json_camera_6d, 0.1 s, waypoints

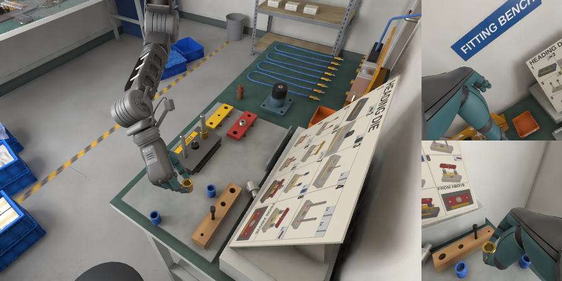R -64 106 630, 51 56 65, 6 73 -68, 10, tips 15 30 124, 15 65 125, 6 45 63, -10 42 56. L 325 -402 573, 3 67 74, -83 -39 39, 96, tips 15 12 123, 21 -106 124, 4 -106 125, -13 -107 122. Camera 658, -3 -67 -74
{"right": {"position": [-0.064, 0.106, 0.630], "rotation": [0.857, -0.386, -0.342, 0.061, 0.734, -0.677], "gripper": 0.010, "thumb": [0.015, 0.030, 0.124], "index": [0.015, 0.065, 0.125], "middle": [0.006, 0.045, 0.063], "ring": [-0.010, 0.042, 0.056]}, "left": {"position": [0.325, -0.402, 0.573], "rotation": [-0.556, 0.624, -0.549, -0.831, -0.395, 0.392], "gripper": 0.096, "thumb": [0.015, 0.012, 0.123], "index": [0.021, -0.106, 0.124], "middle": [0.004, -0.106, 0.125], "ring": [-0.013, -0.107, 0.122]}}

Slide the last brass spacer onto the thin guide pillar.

{"right": {"position": [-0.074, 0.051, 0.631], "rotation": [0.803, -0.565, -0.190, 0.334, 0.690, -0.642], "gripper": 0.000, "thumb": [0.017, 0.048, 0.118], "index": [0.018, 0.048, 0.119], "middle": [0.006, 0.044, 0.064], "ring": [-0.010, 0.042, 0.056]}, "left": {"position": [0.325, -0.402, 0.573], "rotation": [-0.556, 0.625, -0.549, -0.831, -0.394, 0.393], "gripper": 0.096, "thumb": [0.015, 0.012, 0.123], "index": [0.021, -0.106, 0.124], "middle": [0.004, -0.106, 0.125], "ring": [-0.013, -0.107, 0.122]}}
